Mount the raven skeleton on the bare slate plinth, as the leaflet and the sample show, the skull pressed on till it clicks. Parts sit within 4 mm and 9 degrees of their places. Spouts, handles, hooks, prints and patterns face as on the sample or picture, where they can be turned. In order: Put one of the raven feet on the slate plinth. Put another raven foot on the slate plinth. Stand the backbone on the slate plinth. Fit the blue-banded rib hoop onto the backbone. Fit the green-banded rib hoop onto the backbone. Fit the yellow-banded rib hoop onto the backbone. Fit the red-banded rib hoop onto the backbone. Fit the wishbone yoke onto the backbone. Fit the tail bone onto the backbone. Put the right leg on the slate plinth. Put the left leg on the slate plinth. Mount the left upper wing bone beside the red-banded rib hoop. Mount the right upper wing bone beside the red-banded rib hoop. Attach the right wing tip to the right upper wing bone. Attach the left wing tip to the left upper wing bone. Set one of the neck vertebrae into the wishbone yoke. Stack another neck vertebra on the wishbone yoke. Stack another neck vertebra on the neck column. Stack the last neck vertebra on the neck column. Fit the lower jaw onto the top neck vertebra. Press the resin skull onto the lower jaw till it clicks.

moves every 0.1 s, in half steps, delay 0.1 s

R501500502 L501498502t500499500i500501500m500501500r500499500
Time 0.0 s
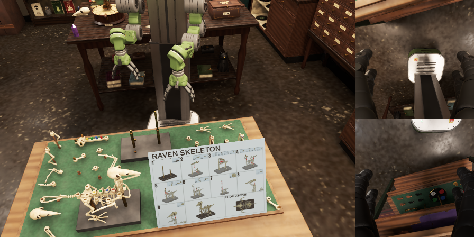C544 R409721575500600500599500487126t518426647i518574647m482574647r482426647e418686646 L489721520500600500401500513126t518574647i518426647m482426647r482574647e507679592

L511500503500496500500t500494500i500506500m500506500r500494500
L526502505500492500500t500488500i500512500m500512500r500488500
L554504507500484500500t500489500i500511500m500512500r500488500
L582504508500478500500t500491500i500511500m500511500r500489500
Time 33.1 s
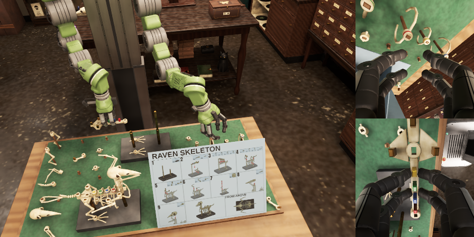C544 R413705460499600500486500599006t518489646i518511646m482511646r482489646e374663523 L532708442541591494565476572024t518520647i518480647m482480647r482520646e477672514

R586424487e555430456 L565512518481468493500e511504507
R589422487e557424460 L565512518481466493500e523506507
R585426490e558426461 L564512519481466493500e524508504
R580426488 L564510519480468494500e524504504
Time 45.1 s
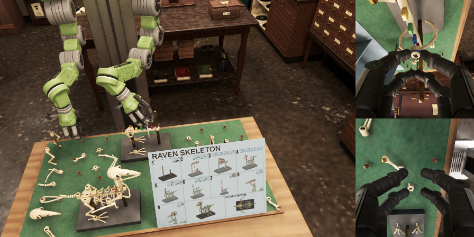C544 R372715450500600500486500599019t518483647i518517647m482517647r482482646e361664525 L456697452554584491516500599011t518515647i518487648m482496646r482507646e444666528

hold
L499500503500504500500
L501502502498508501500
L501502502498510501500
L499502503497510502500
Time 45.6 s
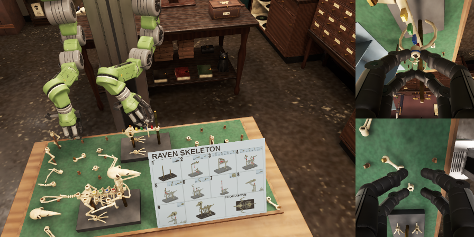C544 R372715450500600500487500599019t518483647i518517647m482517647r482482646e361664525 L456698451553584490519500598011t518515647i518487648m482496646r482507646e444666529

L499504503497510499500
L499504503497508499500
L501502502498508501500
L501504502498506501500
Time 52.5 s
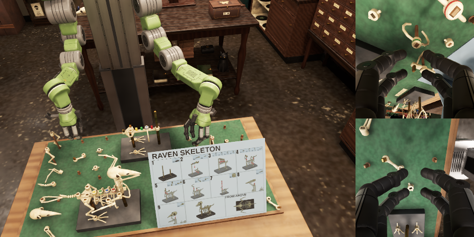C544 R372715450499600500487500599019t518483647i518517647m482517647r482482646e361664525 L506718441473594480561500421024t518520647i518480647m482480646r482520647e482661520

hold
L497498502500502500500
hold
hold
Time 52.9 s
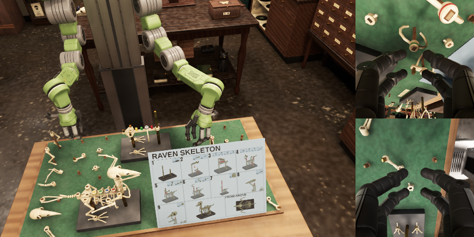C544 R372715450499600500487500599019t518483647i518517647m482517647r482482646e361664525 L506719441472594480558500419024t518520647i518480647m482480646r482520647e483661520

hold
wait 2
L497498502
hold
L497498502
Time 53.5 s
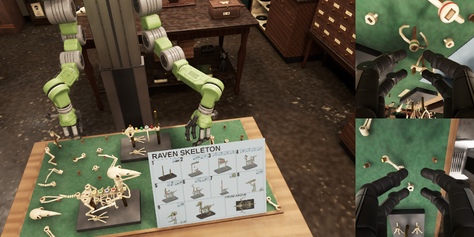C544 R372715450499600500487500599019t518483647i518517647m482517647r482482646e361664525 L506719441472594480558500419024t518520647i518480647m482480646r482520647e483661519

hold
hold
L499508503
L499518503
L499522503
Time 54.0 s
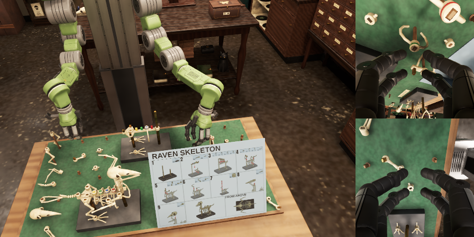C544 R372715450499600500487500599019t518483647i518517647m482517647r482482646e361664525 L506720441472594480558500419024t518520647i518480647m482480646r482520647e483661519

L498520501
hold
hold
hold
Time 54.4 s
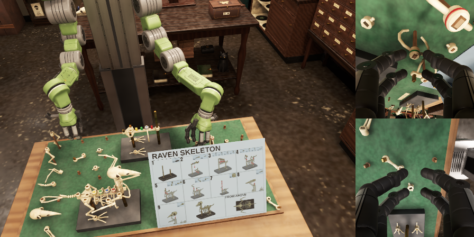C544 R372715450499600500487500599019t518483647i518517647m482517647r482482646e361664525 L506724441472594480558500419024t518520647i518480647m482480646r482520647e483663519

Lt500497500i500503500m500502500r500497500
Lt500495500i500505500m500505500r500495500
Lt500495500
Lt500495500i500505500m500505500r500495500
Lt500495500i500505500m500505500r500495500
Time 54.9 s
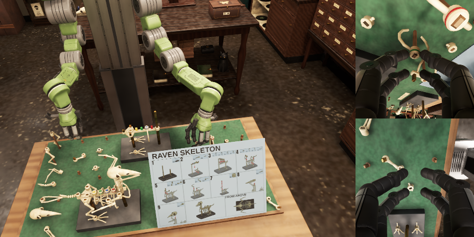C544 R372715450499600500487500599019t518483647i518517647m482517647r482482646e361664525 L506724441472594480558500419015t518515647i518484647m482484647r482516647e483663519

Lt500499500i500501500m500505500r500495500
Lt500500499i500500499m500505500r500495500
Li500500499m500505500r500495500
Lm500505500r500495500
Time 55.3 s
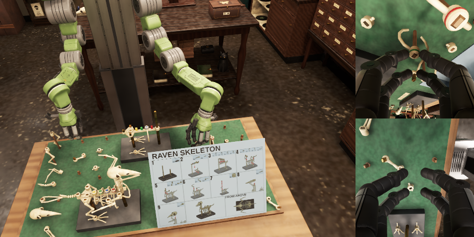C544 R372715450499600500487500599019t518483647i518517647m482517647r482482646e361664525 L506724441472594480558500419015t518514647i518484647m482490647r482510647e483663519

Lm500505500r500495500
Lt500496499i500506498m500505498r500495498
Lt500488495i500518493m500515491r500485491
Lt500481491i500527487m500524484r500475484
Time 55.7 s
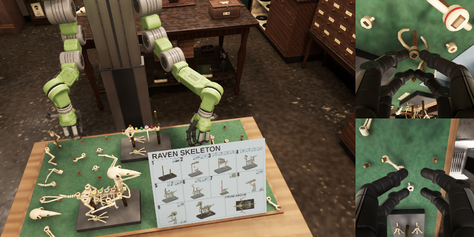C544 R372715450499600500487500599019t518483647i518517647m482517647r482482646e361664525 L506724441472594480558500419013t518514646i518484646m482494647r482506647e483663519

Lt500481491i500528486m500526484r500474484
Lt500481491
L499492503
L499484503
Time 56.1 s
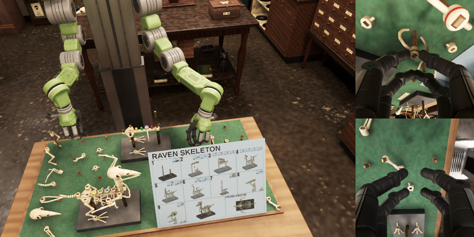C544 R372715450499600500487500599019t518483647i518517647m482517647r482482646e361664525 L506724441472594480558500419010t518512646i518486646m482495645r482505645e483663519

L499476503
L498470504
L497464502
L490462499
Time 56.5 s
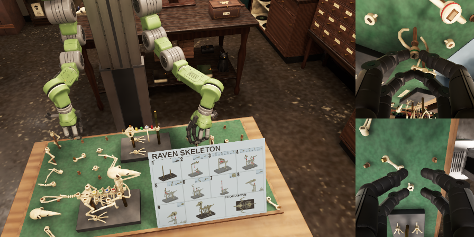C544 R372715450499600500487500599019t518483647i518517647m482517647r482482646e361664525 L506719441472594480558500419010t518512646i518486646m482495645r482505645e483662520

L471456495
Re501502497 L450448488e478480495
L433434483
L419426479
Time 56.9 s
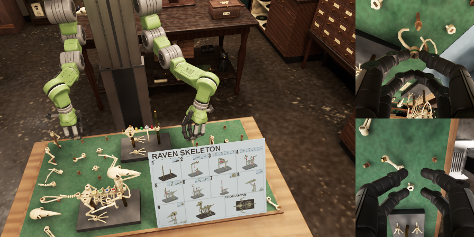C544 R372715450499600500487500599019t518483647i518517647m482517647r482482646e361665525 L499709439472594480558500419010t518512646i518486646m482495645r482505645e480659519

L414424478
L414422478
L416424482
L414430487
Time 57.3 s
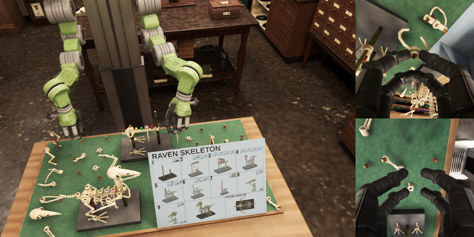C544 R372715450499600500487500599019t518483647i518517647m482517647r482482646e361665525 L482694434473594480558500419010t518512646i518486646m482495645r482505645e474654517

L406446504
L400464524
L398488544
L404506557
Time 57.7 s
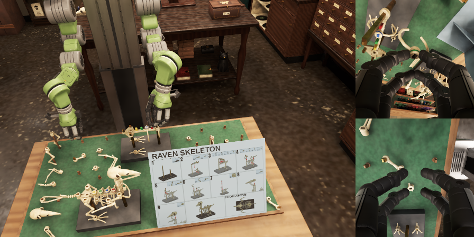C544 R372715450499600500487500599019t518483647i518517647m482517647r482482646e361665525 L463684435473594480559499419010t518512646i518486646m482495645r482505645e466652518

L411516562
L422520556
L444536539
L469552522
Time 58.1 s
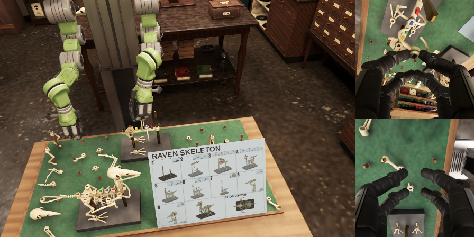C544 R372715450500600500487500599019t518483647i518517647m482517647r482482646e361665525 L445688447473594479559499419010t518512646i518486646m482495645r482505645e458659529

L489554509
L498544504
L502524503
hold
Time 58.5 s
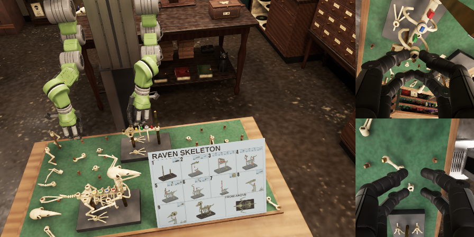C544 R372715450499600500487500599019t518483647i518517647m482517647r482482646e361665525 L443698448472594480558500419010t518512646i518486646m482495645r482505645e456665533

hold
hold
L499498503500498500500
L501500502500496500500
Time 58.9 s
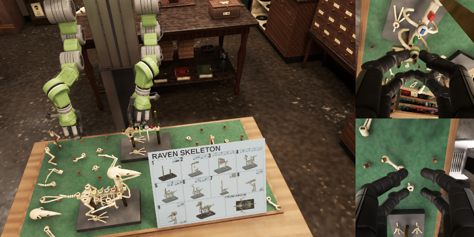C544 R372715450500600500487500599019t518483647i518517647m482517647r482482646e361665525 L443698448472594480558500419010t518512646i518486646m482495645r482505645e456665533

L502504503500494500500
L505506504500494500500
L505506504500492500500
L505504504500492500500
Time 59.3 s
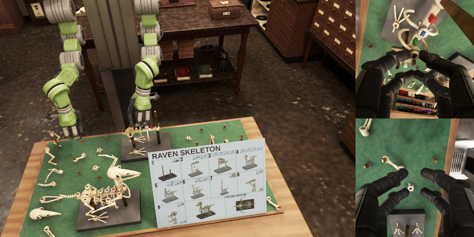C544 R372715450499600500487500599019t518483647i518517647m482517647r482482646e361665525 L444699448473594479562500421010t518512646i518486646m482495645r482505645e456666534

L502504503500494500500
L502508503500496500500
L499510503
L499510503
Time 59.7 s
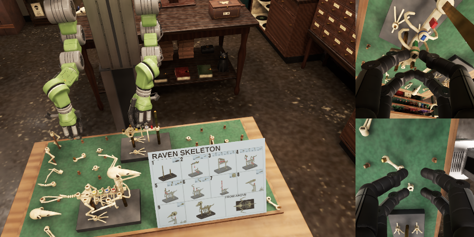C544 R372715450499600500487500599019t518483647i518517647m482517647r482482646e361665525 L444701449474594478565500424010t518512646i518486646m482495645r482505645e456667535

L499510503
L499512503
L499512503
L501510502
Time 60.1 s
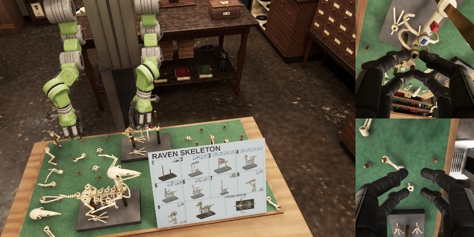C544 R372715450499600500487500599019t518483647i518517647m482517647r482482646e361665525 L444703449474594478565500424010t518512646i518486646m482495645r482505645e456668536

L501510502
L501508502
hold
hold
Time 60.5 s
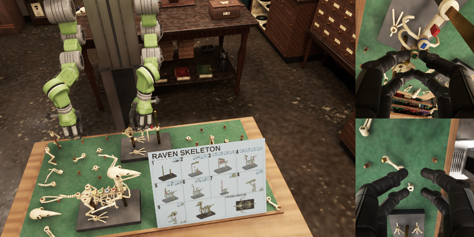C544 R372715450499600500487500599019t518483647i518517647m482517647r482482646e361665525 L444705449474594478565500424010t518512646i518486646m482495645r482505645e456669536

L499498503
hold
Lt500486493i500520491m500518490r500482490
Lt500496499i500506498m500506498r500494498
Lt500501500i500499500m500499500r500501500
Lt500501500i500499500m500499500r500501500
Lt500502499i500499499m500499499r500501499
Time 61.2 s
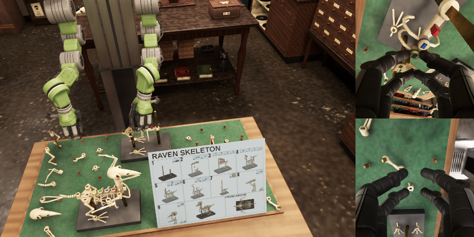C544 R372715450499600500487500599019t518483647i518517647m482517647r482482646e361665525 L444705449474594478565500424013t518514646i518484646m482493646r482507646e456669536

Lt500502500i500498500m500498500r500502500
Lt500506500i500494500m500492500r500508500
Lm500489501r500511501
Lt500503500i500497500m500490501r500510501
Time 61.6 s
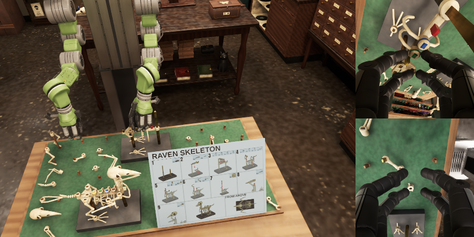C544 R372715450499600500487500599019t518483647i518517647m482517647r482482646e361665525 L444705449474594478565500424021t518518646i518481646m482489645r482511646e456669536

Li500501500
L499496503
L499482503
L501464502m500499500r500501500
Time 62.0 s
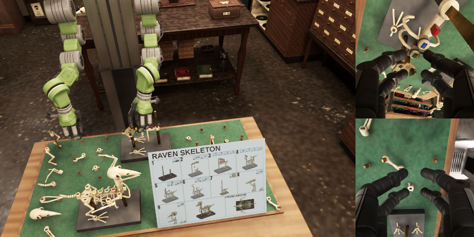C544 R372715450499600500487500599019t518483647i518517647m482517647r482482646e361665525 L444705449474594478565500424024t518520646i518480646m482481646r482519647e456669536

L504444502
L512432504
L530422510
L544414515
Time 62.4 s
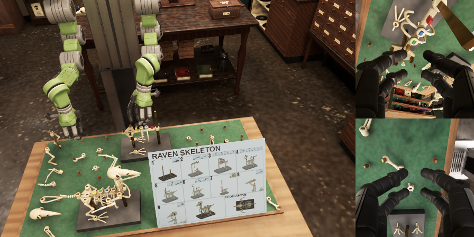C544 R372715450500600500487500599019t518483647i518517647m482517647r482482646e361665525 L446693449474594478565500424023t518520646i518480646m482480646r482520647e457665534

L552412515
L554422516e517464482
L563454518e521484489
Re501504497 L571490520e523494502
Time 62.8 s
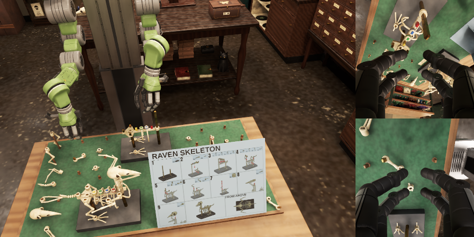C544 R372715450500600500487500599019t518483647i518517647m482517647r482482646e361665525 L457677452474594477565500424023t518520646i518480646m482480646r482520647e460657532

L585520523
L592538528
Re500492500 L584554526
L564568519
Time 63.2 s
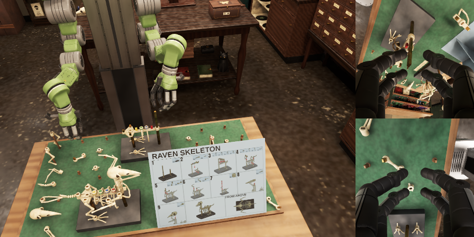C544 R372715450500600500486500599019t518483647i518517647m482517647r482482646e361665525 L474682456473594478565501424023t518520646i518480646m482480646r482520647e465657534

L532588511
L510604505
L498608501
L498596501
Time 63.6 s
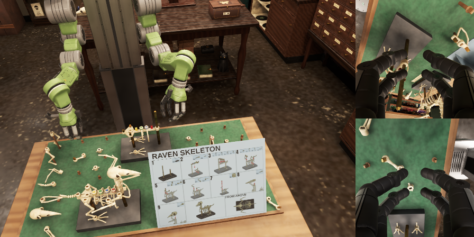C544 R372715450499600500486500599019t518483647i518517647m482517647r482482646e361664525 L480700458473594478565501424023t518520646i518480646m482480646r482520647e467666537

L498572501
L499546503
L499522503
hold
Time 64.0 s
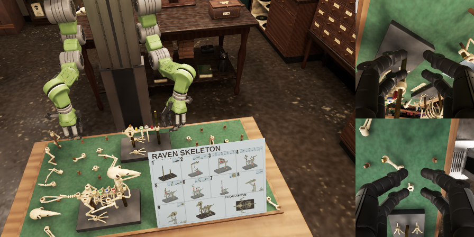C544 R372715450499600500487500599019t518483647i518517647m482517647r482482646e361664525 L480714458473594478565501424023t518520646i518480646m482480646r482520647e466674540

hold
hold
B504503500
B512512499
B524524498
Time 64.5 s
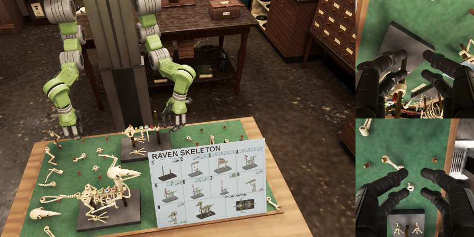C544 R372715450500600500487500599019t518483647i518517647m482517647r482482646e361664525 L480714458474594478565500424023t518520646i518480646m482480646r482520647e466674540

B533535496
B539540496
B539540496
L503502498500500500500 B535536497
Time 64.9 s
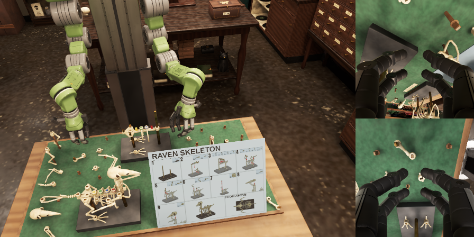C544 R384714441500600500487500599019t518483647i518517647m482517647r482482646e374664515 L493714448474594478564500423023t518520646i518480646m482480646r482520647e479674529

B526527498
B514515499
hold
hold
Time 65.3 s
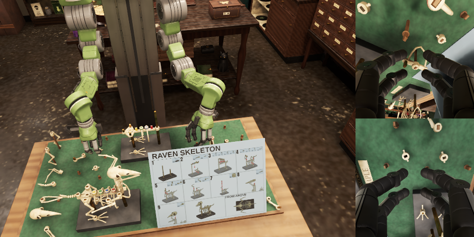C544 R399715429499600501488499599019t518483647i518517647m482517647r482482646e387664507 L507716436473594479564501423023t518520646i518480646m482480646r482520647e492674520

hold
hold
hold
hold
